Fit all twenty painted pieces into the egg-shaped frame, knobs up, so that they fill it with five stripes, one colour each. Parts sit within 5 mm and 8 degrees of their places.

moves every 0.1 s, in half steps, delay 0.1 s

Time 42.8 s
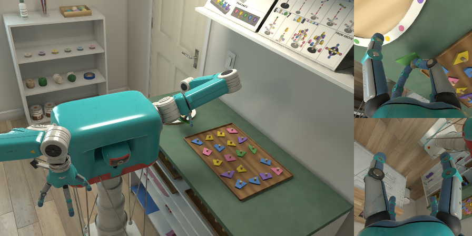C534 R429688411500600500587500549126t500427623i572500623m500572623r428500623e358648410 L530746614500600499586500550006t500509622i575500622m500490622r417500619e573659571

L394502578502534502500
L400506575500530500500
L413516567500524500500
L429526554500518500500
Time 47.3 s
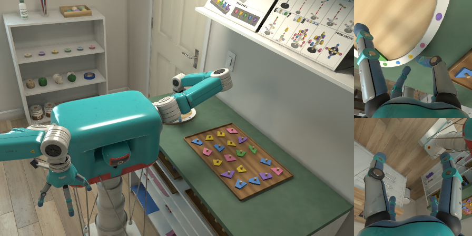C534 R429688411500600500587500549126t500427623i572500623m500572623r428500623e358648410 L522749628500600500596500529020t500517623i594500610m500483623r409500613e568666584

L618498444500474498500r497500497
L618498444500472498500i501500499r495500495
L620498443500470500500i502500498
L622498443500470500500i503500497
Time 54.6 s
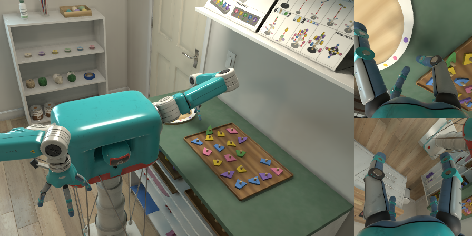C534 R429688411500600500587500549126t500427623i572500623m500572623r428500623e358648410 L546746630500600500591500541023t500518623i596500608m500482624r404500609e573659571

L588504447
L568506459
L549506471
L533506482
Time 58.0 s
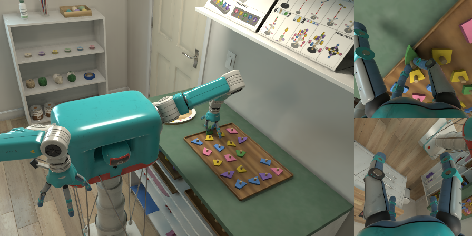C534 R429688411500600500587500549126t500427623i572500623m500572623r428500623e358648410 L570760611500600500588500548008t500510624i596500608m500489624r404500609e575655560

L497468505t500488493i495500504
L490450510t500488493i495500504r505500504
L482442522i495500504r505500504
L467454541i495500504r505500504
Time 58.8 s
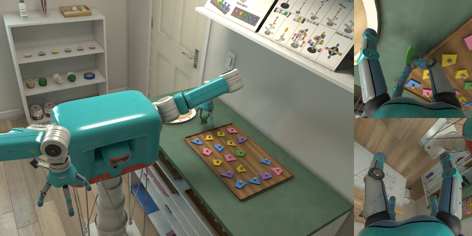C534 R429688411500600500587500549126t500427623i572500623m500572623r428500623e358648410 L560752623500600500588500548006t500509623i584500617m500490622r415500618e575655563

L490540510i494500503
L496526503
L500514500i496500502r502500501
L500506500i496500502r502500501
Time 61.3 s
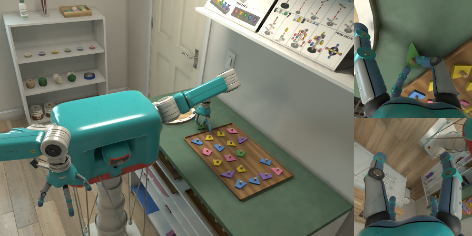C534 R429688411500600500587500549126t500427623i572500623m500572623r428500623e358648410 L559760625500600500588500548020t500517623i595500609m500483623r405500609e573660571

L500470500
L498468500
L500466502
L500466502
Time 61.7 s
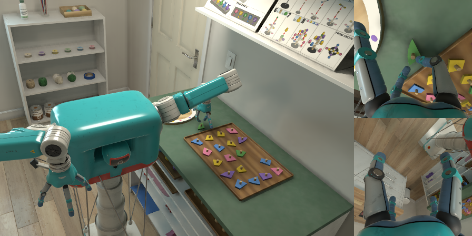C534 R429688411500600500587500549126t500427623i572500623m500572623r428500623e358648410 L558754624500600500588500548020t500517623i597500608m500483623r404500608e574658568

L500474500
L498484500
L498492500
L500496500500498500500
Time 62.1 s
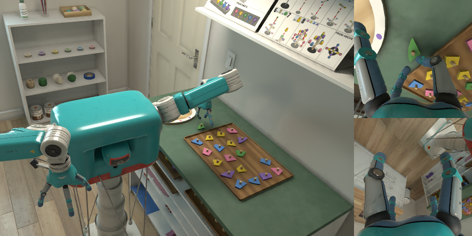C534 R429688411500600500587500549126t500427623i572500623m500572623r428500623e358648410 L558749625500600500588500548020t500517623i597500608m500483623r404500608e574656566

hold
hold
hold
L501522506500510500500
L501544508500518500500
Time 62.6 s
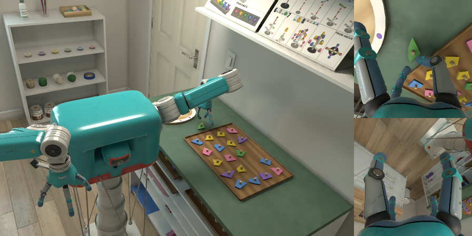C534 R429688411500600500587500549126t500427623i572500623m500572623r428500623e358648410 L559749624500600500587500549020t500517623i597500608m500483623r404500608e574656565

L501544506
L500530502
L500524500
L500522500t500497500m500504500
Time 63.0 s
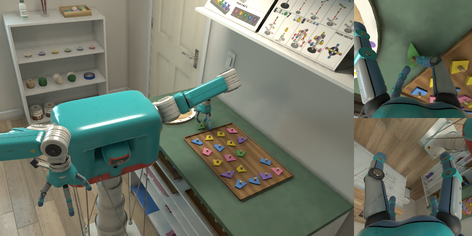C534 R429688411500600500587500549126t500427623i572500623m500572623r428500623e358648410 L559757626500600500591500542020t500517623i597500608m500483623r404500608e573659570

L500514502t500496500
L498506502t500496500m500504500
Lt500496500m500505500
Lt500496500m500505500
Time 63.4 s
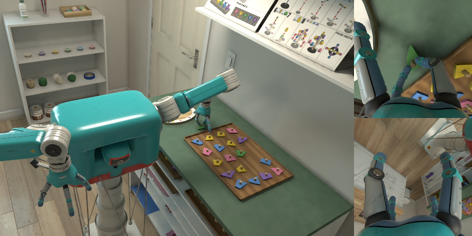C534 R429688411500600500587500549126t500427623i572500623m500572623r428500623e358648410 L559761626500600500591500542015t500514623i597500608m500486623r404500608e573660572

Lt500496500m500505500
Lt500496500m500505500
L500496500t500499499m500504498
L498484502t500495497i497500502m500508495r503500503
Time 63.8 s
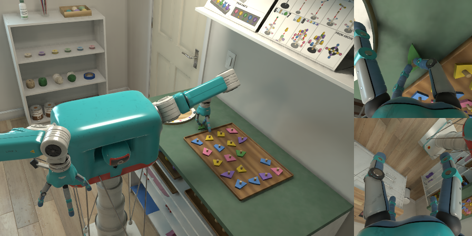C534 R429688411500600500587500549126t500427623i572500623m500572623r428500623e358648410 L559761626500600500591500542007t500510623i597500608m500489624r404500608e573660572

L493468505t500493496i495500504m500511493r505500504
L480452512500502500500t500493497i495500504m500509495r505500504
L465446519i495500504m500507497r505500504
L443448533t500499502i504500497m500499503r496500497
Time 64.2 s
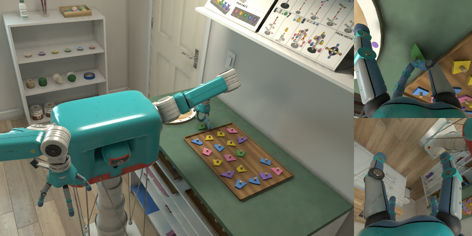C534 R429688411500600500587500549126t500427623i572500623m500572623r428500623e358648410 L558757626500600500591500542000t500506621i593500611m500496620r407500611e573659570

L423454545t500499502m500500503r495500496
L408470554500502500500t500497501i505500496m500501502
L399484557t500497498m500503498
L395494560500502500500t500491495i498500501m500512493r501500501
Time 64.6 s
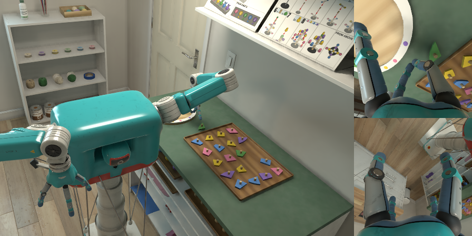C534 R429688411500600500587500549126t500427623i572500623m500572623r428500623e358648410 L541746635500600500591500541000t500506624i596500609m500494624r405500609e571662577

L393498560500504500500i494500505r505500504
L395500560t500496498m500506497r506500505
L395500560500502500500i495500504m500505498r504500503
L395502560500502500500i495500504
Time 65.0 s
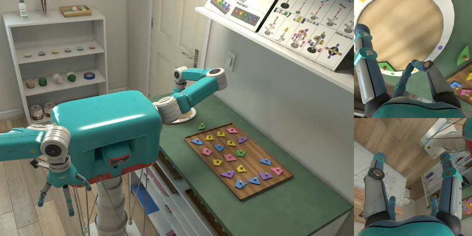C534 R429688411500600500587500549126t500427623i572500623m500572623r428500623e358648410 L519746648500600500592500539000t500505623i592500612m500496623r408500613e561670594

L399510557500502500500
L413520548t500497498m500505497
L430526539i499500500r497500498
L454530527i501500499
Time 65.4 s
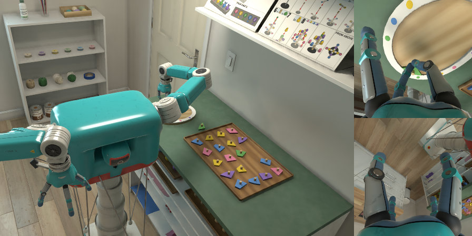C534 R429688411500600500587500549126t500427623i572500623m500572623r428500623e358648410 L497749660500600499593500538000t500505623i588500615m500495623r413500616e545679608

L472528515i500500499
L487522508502502500500i499500501
L494514503
L498506500t500497498i499500501
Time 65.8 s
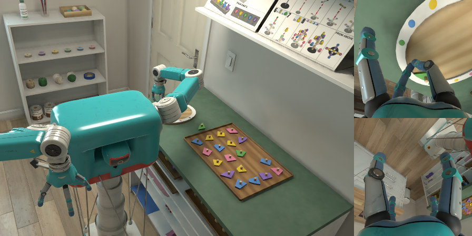C534 R429688411500600500587500549126t500427623i572500623m500572623r428500623e358648410 L490755664500600500593500537000t500505623i587500615m500495623r410500614e538683612

L500502500m500504498
hold
hold
hold
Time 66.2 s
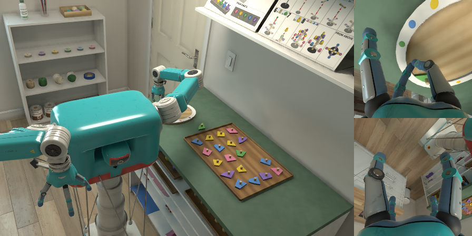C534 R429688411500600500587500549126t500427623i572500623m500572623r428500623e358648410 L490756664501600500593499537000t500506623i586500616m500496623r410500614e537683612

L509486494t500499499i501500499m500502498r499500499
L520474488t500505500i505500497m500495500r497500497
L539470479t500511500i509500493m500488500
L557474467t500512500i509500493m500486501r496500497
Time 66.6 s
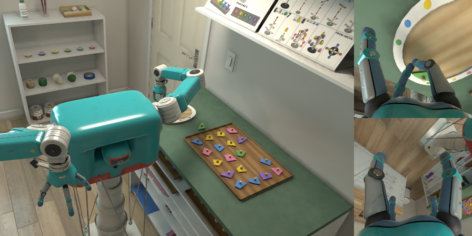C534 R429688411500600500587500549126t500427623i572500623m500572623r428500623e358648410 L493753662500600500593499537000t500508623i589500615m500494622r410500614e540682611

L580480457m500489501
L594486448
L603492442t500501500m500498500r497500497
L608498437r497500497
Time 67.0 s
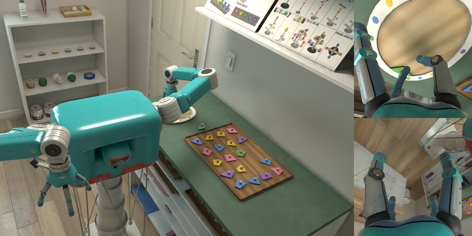C534 R429688411500600500587500549126t500427623i572500623m500572623r428500623e358648410 L511749652500600501593499537023t500518623i596500609m500482623r407500611e554675601

L610498437r497500497
L611498439498498500500t500499500m500501500r498500498
L611498439
L607498440
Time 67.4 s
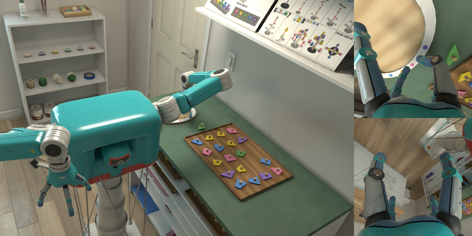C534 R429688411500600500587500549126t500427623i572500623m500572623r428500623e358648410 L535749639500600500593500538022t500518623i596500609m500482623r408500612e568666585

L596498446r496500496
L580498457
L559498469
L543498478
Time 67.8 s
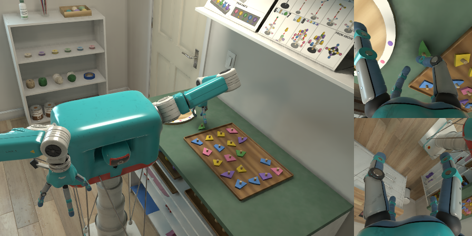C534 R429688411500600500587500549126t500427623i572500623m500572623r428500623e358648410 L554749628500600500593500538021t500517623i596500609m500483623r408500612e573658570

L528500485
L517500491
L508498497
hold
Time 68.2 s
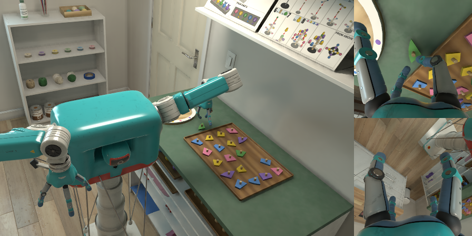C534 R429688411500600500587500549126t500427623i572500623m500572623r428500623e358648410 L560749625500600500593500538021t500517623i596500609m500483623r408500612e574656566

hold
hold
L500522500500496500500
L500544500500494500500
L500544500500494500500
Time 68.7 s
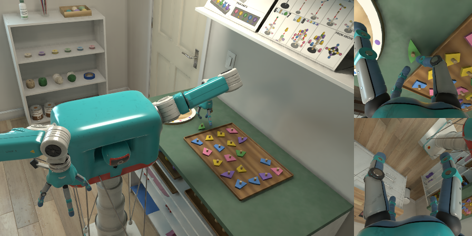C534 R429689411500600500587500549126t500427623i572500623m500572623r428500623e358648410 L560751625500600500592500539021t500517623i596500609m500483623r408500612e574656567

L500530500
L500524500
L500522500t500497500m500504500
L500514500t500496500m500505500
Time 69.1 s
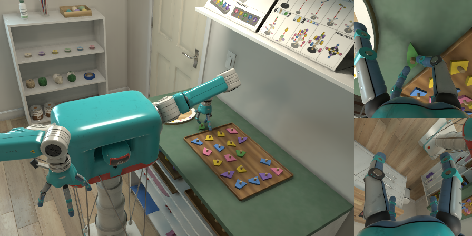C534 R429688411500600500587500549126t500427623i572500623m500572623r428500623e358648410 L560759625500600500591500541021t500517623i596500609m500483623r408500612e573659571

L500506502t500496500
Lt500496500m500505500
Lt500496500m500505500
Lt500496500m500505500
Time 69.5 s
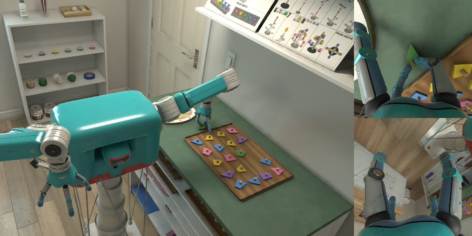C534 R429688411500600500587500549126t500427623i572500623m500572623r428500623e358648410 L560761625500600500591500541012t500513623i596500609m500487623r408500612e573660572

Lt500496500m500506500
L498496500t500499499m500503498
L496484501t500496497i498500501m500508495r497500497
L492468503t500495496i496500504m500509494r499500500
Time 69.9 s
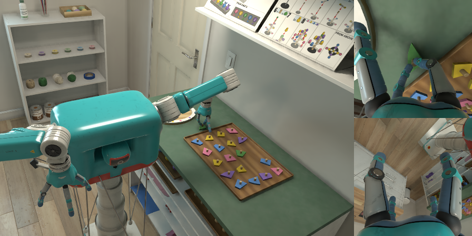C534 R429688411500600500587500549126t500427623i572500623m500572623r428500623e358648410 L560761625500600500591500541007t500511624i596500609m500490624r408500612e573660572

L480452512t500494498i495500504m500509496r501500501
L465446521t500495498i495500504m500507497r502500501
L441448533500502500500t500500502i503500497m500499503r496500496
L421454545t500498502m500500503
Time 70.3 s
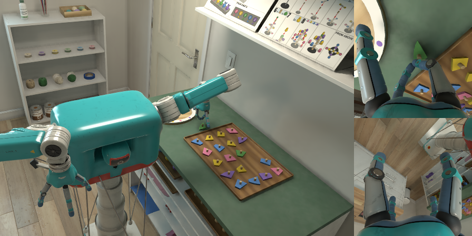C534 R429689411500600500587500549126t500427623i572500623m500572623r428500623e358648410 L556752627500600500591500541000t500507621i591500612m500497621r409500613e573658570

L406470554500502500500m500501502r494500495
L399486557t500496500
L393496560500504500500t500495497i501500500m500507496r499500500
L393498560t500495497i498500502r505500504
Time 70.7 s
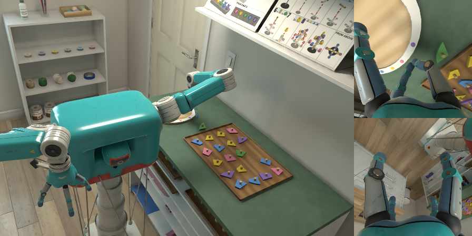C534 R429688411500600500587500549126t500427623i572500623m500572623r428500623e358648410 L539746636500600500592500540000t500507624i595500609m500495624r404500609e570663580

L393498560500502500500i496500503m500507496
L393498560500502500500i495500504
L393502560500504500500i495500504
L397510558
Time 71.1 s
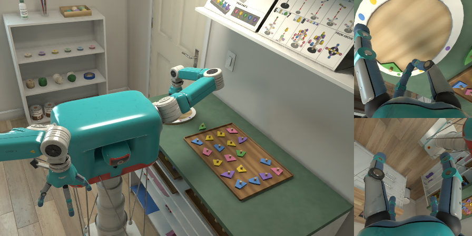C534 R429688411500600500587500549126t500427623i572500623m500572623r428500623e358648410 L516746649500600500593500538000t500506623i593500611m500496623r410500614e558673597

L411520549i496500503r497500498
L430526537t500496498i496500503m500506497
L452528527
L471528518
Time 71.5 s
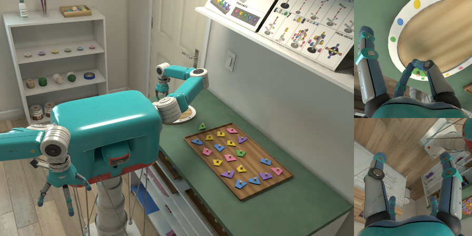C534 R429688411500600500587500549126t500427623i572500623m500572623r428500623e358648410 L494750661500600499593500536000t500506623i589500614m500496623r411500615e542681610

L487522508t500497498
L496514503m500505497
L498506500
L500502500
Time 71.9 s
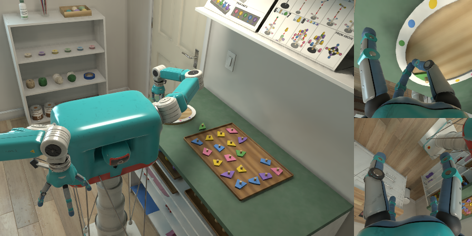C534 R429688411500600500587500549126t500427623i572500623m500572623r428500623e358648410 L490755663500600500593500537000t500506623i587500616m500496623r409500613e538684612

L500500500
hold
Lt500497498
L500498500500502500500
hold
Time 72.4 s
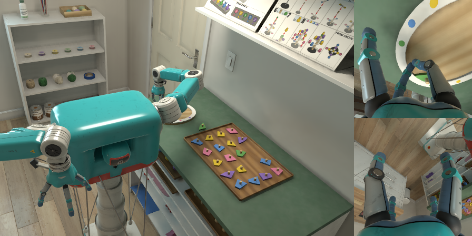C534 R429688411500600500587500549126t500427623i572500623m500572623r428500623e358648410 L490756663500600500593500537000t500506623i587500616m500496623r409500613e538684612

Lm500504497
L502496500t500497498
L509486496t500501499i502500498m500499499r499500499
L518474489t500508500i507500495m500491500r496500497
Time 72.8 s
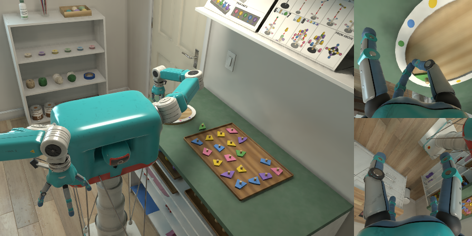C534 R429688411500600500587500549126t500427623i572500623m500572623r428500623e358648410 L490756663500600500593500536000t500506623i587500616m500496623r409500613e538684612

L538470477t500512501i509500493m500485501r497500497
L559474467t500511501
L580482457t500506500i504500496r497500497
L595488450500498500500m500496500r498500498
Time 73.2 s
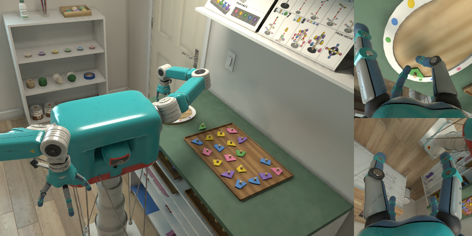C534 R429688411500600500587500549126t500427623i572500623m500572623r428500623e358648410 L498751659500600500593500536018t500517623i594500610m500486623r409500613e546679607

L605492442
L611496439r497500497
L613498439t500499500
L613500439m500501500
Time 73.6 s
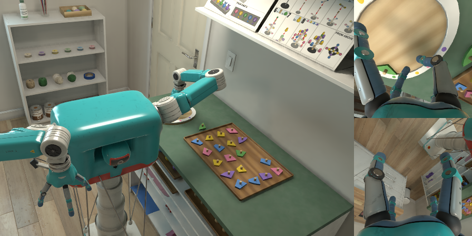C534 R429688411500600500587500549126t500427623i572500623m500572623r428500623e358648410 L523749646500600501593500536023t500518623i596500608m500482623r410500614e562671593

L611498439
L609498439
L598498447
L581498457
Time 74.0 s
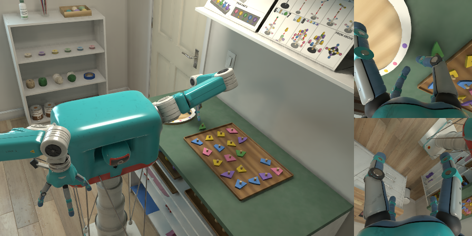C534 R429688411500600500587500549126t500427623i572500623m500572623r428500623e358648410 L547749632500600500593500536022t500517623i596500608m500483623r410500614e571661576

L561500468
L545500478
L528498485
L515498491
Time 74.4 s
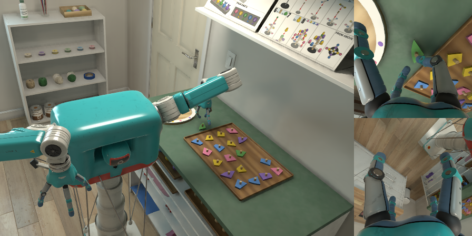C534 R429688411500600500587500549126t500427623i572500623m500572623r428500623e358648410 L559749626500600500593500536021t500517623i596500608m500483623r410500614e573656567

L508498497
L504498499
hold
L498498500500498500500
hold
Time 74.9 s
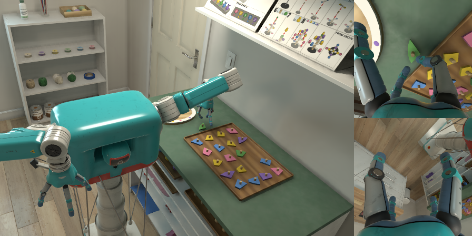C534 R429688411500600500587500549126t500427623i572500623m500572623r428500623e358648410 L561749625500600500593500536021t500517623i596500608m500483623r410500614e574655566

hold
L498522500500494500500
L496544501500490500500
L498544502
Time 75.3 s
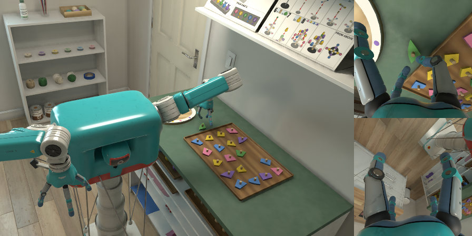C534 R429688411500600500587500549126t500427623i572500623m500572623r428500623e358648410 L561751625500600500592500539021t500517623i596500608m500483623r410500614e574656567

L500532502
L500524500
L500520500t500497500m500504500r494500494
L498514502t500496500m500505500
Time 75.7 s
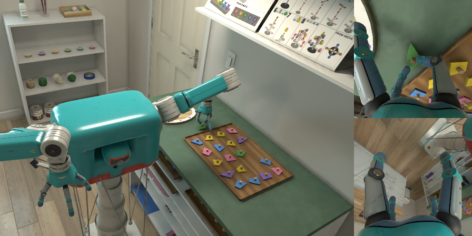C534 R429688411500600500587500549126t500427623i572500623m500572623r428500623e358648410 L561758625500600500591500541021t500517623i596500608m500483623r410500614e573658571

L498508500t500496500
Lt500496500m500505500
L500498500t500496500m500505500
Lt500496500m500505500
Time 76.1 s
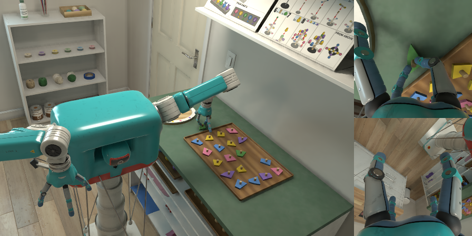C534 R429688411500600500587500549126t500427623i572500623m500572623r428500623e358648410 L560761625500600500591500541013t500513623i596500608m500487623r408500612e573659572

Lt500496500m500505500
L498496500t500499500m500502499
L496484503t500496497i500500501m500508495r497500497
L493468505t500492495i498500502m500514491r499500500
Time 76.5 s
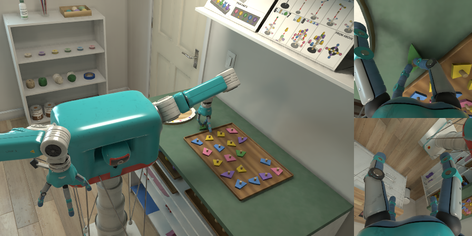C534 R429688411500600500587500549126t500427623i572500623m500572623r428500623e358648410 L560761625500600500591500541007t500510624i596500608m500490624r408500612e573659572

L480452512t500492496i496500504m500512493r502500501
L463444519t500493497i495500504m500509495r503500502
L441446533t500499502i501500499m500499503r495500496
L421456545498502500500t500499502m500499503
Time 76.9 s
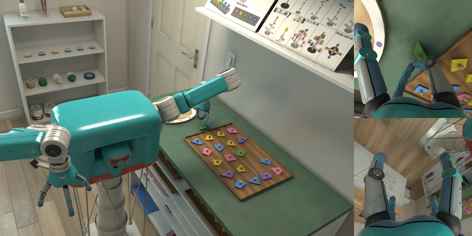C534 R429688411500600500587500549126t500427623i572500623m500572623r428500623e358648410 L556752628500600501591500541000t500506621i593500611m500497620r410500613e573658570

L404472554t500498501i504500497m500500502
L397486558500504500500t500499500m500501500
L391494561500504500500t500493496i499500501m500509495r501500501
L391496561500504500500t500489493i496500504m500516490r504500503
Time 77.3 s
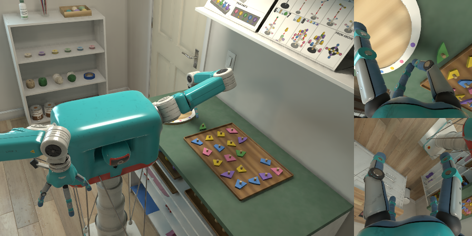C534 R429688411500600500587500549126t500427623i572500623m500572623r428500623e358648410 L537746638500600500592500540000t500506624i596500608m500495623r404500609e570663580

L393498560500504500500t500490494i494500505m500515491r507500506
L393500560500504500500t500497499i495500504m500504498
L393504558502504500500i494500504m500504498r505500504
L395508558t500498498i498500501m500503498r502500501
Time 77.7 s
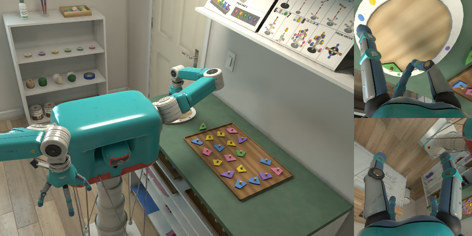C534 R429688411500600500587500549126t500427623i572500623m500572623r428500623e358648410 L514746651500600499593500537000t500505623i590500614m500496622r409500613e558673597

L411518549500502500500t500497498i501500499
L430528539i504500497r499500499
L452532527r502500501
L470528516i505500496
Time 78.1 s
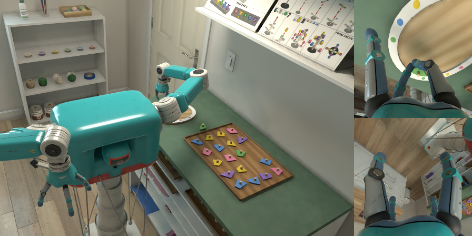C534 R429688411500600500587500549126t500427623i572500623m500572623r428500623e358648410 L494750661500600499594500535000t500506623i585500617m500496623r412500615e542681610

L485522507
L494514503
L500506502
L502502500
